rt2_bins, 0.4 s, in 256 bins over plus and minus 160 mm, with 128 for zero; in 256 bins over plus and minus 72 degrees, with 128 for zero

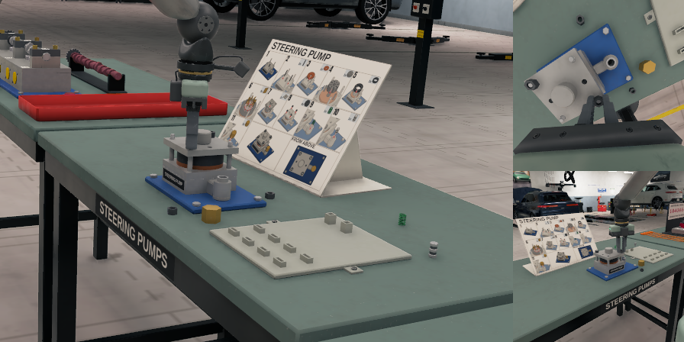R 517 -3 106, 0 0 -100, -43 -90 0, 16. Base. Camera -182 -1392 460, 50 83 -25, 86 -50 7

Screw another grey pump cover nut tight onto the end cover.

0 128 128 128 128 128 98 255 128 128 128
